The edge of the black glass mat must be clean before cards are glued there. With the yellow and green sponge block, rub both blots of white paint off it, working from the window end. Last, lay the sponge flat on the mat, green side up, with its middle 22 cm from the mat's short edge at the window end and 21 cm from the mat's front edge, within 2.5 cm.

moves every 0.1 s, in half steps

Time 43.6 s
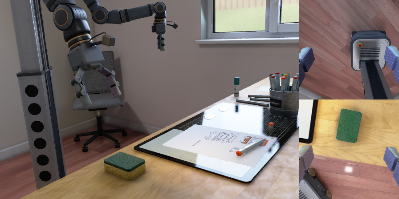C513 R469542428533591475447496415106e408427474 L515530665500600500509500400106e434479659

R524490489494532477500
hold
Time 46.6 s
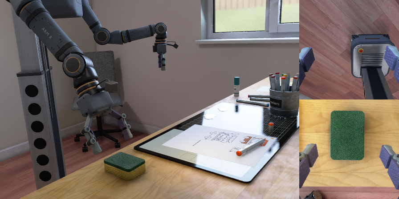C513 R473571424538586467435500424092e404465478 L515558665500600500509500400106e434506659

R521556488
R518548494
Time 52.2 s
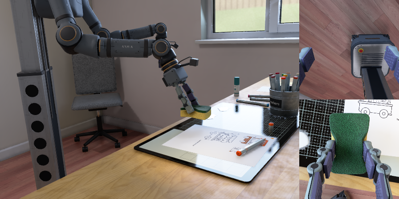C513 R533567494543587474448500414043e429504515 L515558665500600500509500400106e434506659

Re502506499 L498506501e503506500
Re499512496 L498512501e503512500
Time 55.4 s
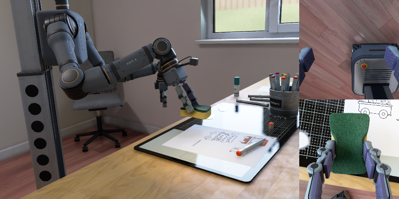C513 R533567494543587474448500414043e433542495 L515612665500600500509500400106e434560659

hold
hold
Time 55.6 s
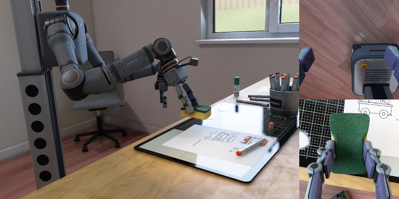C513 R534567494543587474448500414043e433542495 L515613665500600500509500400106e434561659

hold
R498498504
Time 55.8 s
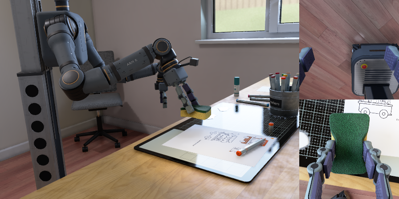C513 R533567494543587474448500414043e433542495 L515613665500600500509500400106e434561659

R512500519
R528502539500498500500
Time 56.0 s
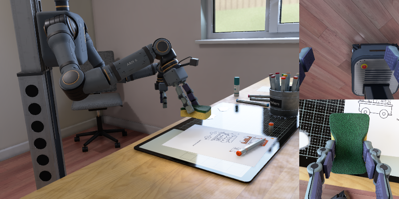C513 R534567494543587474448500414043e433543496 L515613665500600500509500400106e434561659

R552504569500496500500
R570506592500494500500
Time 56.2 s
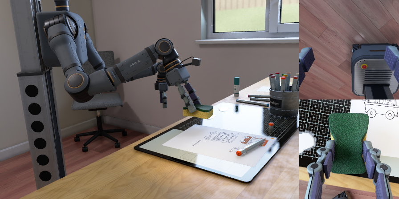C513 R537567498543587474449500414043e437546501 L515613665500600500509500400106e434561659

R582508611499492498500
R588508619499492498500
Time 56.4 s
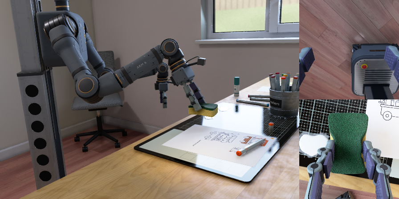C513 R543568505543587475450500413043e444551512 L515613666500600500509500400106e434561659

R589508623499490498500
R592506623499490498500
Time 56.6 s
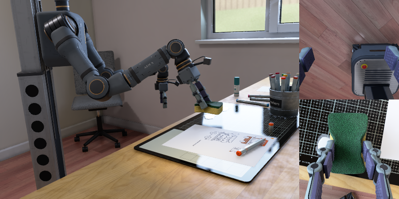C513 R548569512543587476451500413043e450552523 L515613666500600500509500400106e434561659

R592506623499490498500
R591508622500490497500
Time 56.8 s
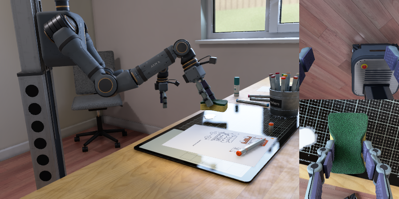C513 R557570523544587477454500411043e456551533 L515613666500600500509500400106e434561659

R585512614
R575516601500494497500
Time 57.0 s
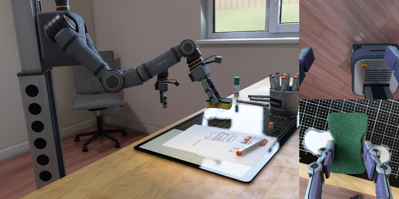C513 R564571532545587478456500410043e461548541 L515613666500600500509500400106e434561659

R555524573
R534530547
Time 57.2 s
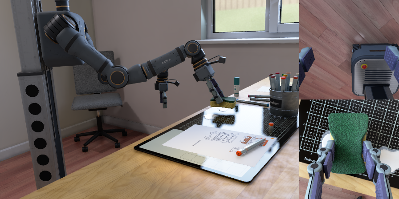C513 R569572539545587478457500410043e465545547 L515613666500600500509500400106e434561659

R516528523
R505520509
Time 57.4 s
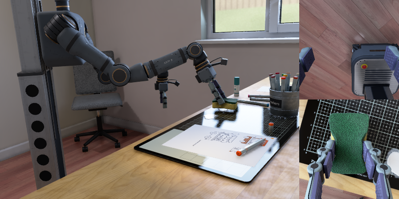C513 R571575541545586478458500409043e466544549 L515613666500600500509500400106e434561659

R500512503
R500508500
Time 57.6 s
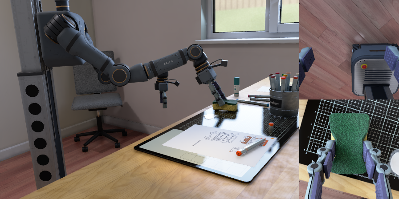C513 R571576542546586479458500409043e466544549 L515613666500600500509500400106e434561659

R499506498
R497506500 L500498500
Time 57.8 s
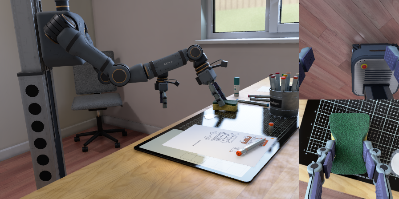C513 R571577542546586479458500409043e466544549 L515613666500600500509500400106e434561659

R497508500
R497508500
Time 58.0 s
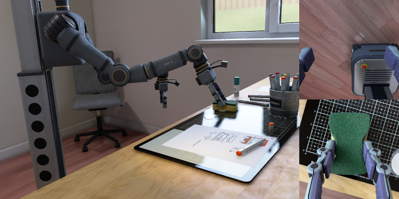C513 R571577542546586479458500409043e465544549 L515613666500600500509500400106e434561659

R497508500
R497510500
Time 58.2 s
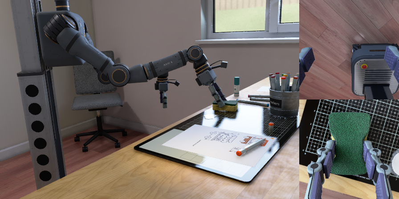C513 R571577542546586479458500409044e465544549 L515613666500600500509500400106e434561659

hold
hold
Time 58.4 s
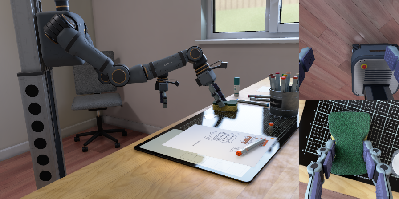C513 R571578542546586479458500409044e465544549 L515613666500600500509500400106e434561659

hold
hold
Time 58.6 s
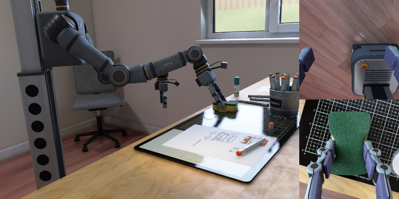C513 R571578542546586479458500409044e465544549 L515613666500600500509500400106e434561659

hold
hold
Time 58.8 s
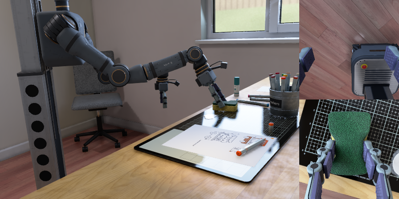C513 R571578542546586479458500409044e465544549 L515613666500600500509500400106e434561659

hold
hold
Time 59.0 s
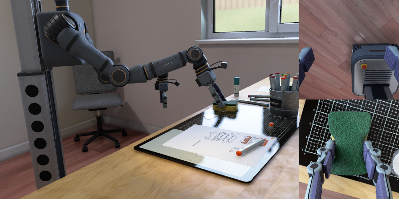C513 R571578542546586479458500409044e465544549 L515613666500600500509500400106e434561659

hold
hold
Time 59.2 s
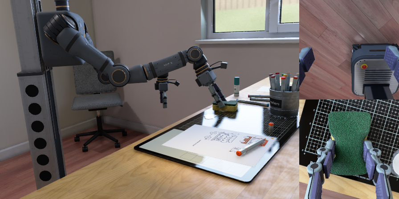C513 R571578542546586479458500409044e465544549 L515613666500600500509500400106e434561659

R504504492
R509504485
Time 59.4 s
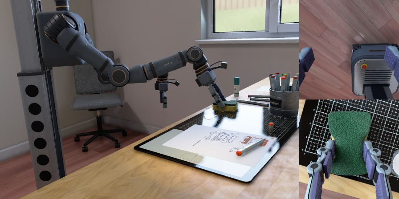C513 R571578542546586479458500409044e465544549 L515613666500600500509500400106e434561659

R514502482
R514502482
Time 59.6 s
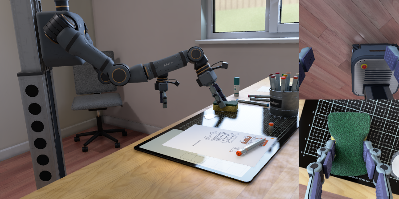C513 R572578541546586479458500409044e466543548 L515613666500600500509500400106e434561659

R505504493
R495502507
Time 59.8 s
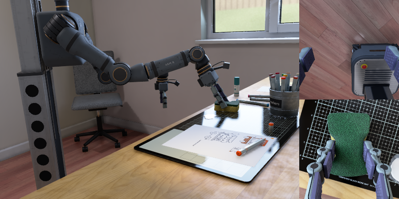C513 R573578540546586479458500409044e467543548 L515613666500600500509500400106e434561659

R485504517
R479502519
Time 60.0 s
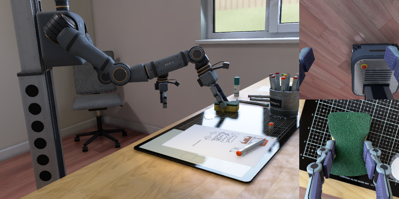C513 R573578541546586479458500409044e466543548 L515613666500600500509500400106e434561659

R483494514
R491486507
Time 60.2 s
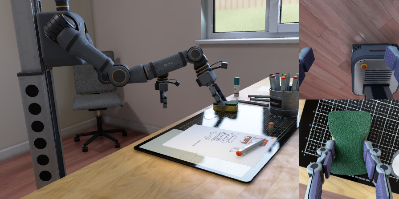C513 R571578542546586478458500409044e465545549 L515613666500600500509500400106e434561659

R506478511
R519476521
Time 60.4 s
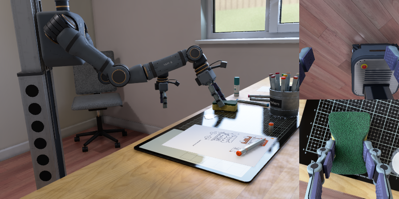C513 R571577542546586479458500409043e465544549 L515613666500600500509500400106e434561659

R534480537
R542488551
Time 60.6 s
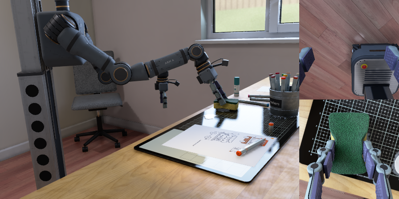C513 R573576544546586479458500409043e467542551 L515613666500600500509500400106e434561659

R543496555
R537506550
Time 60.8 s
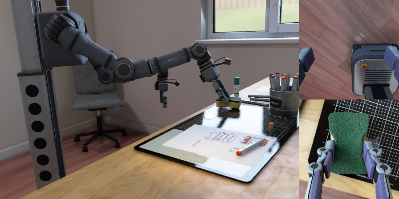C513 R577575548545586479457500409043e471537553 L515613666500600500509500400106e434561659

R524514534
R511518517
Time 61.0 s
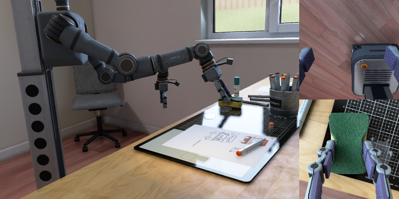C513 R580576552545586478457500410043e473533555 L515613666500600500509500400106e434561659

R495516497
R480512480
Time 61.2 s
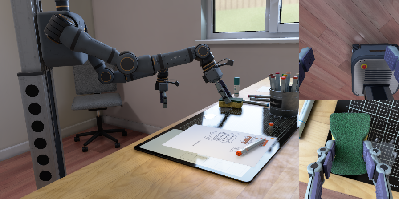C513 R580577552546586478457500410044e473533556 L515613666500600500509500400106e434561659

R467510465
R458508454
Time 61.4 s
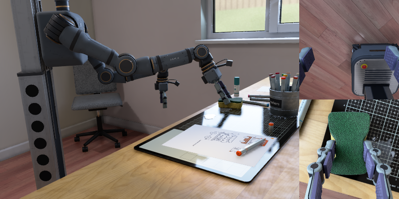C513 R579578551546586479458500409044e472536555 L515613666500600500509500400106e434561659

R451506444
R446506438
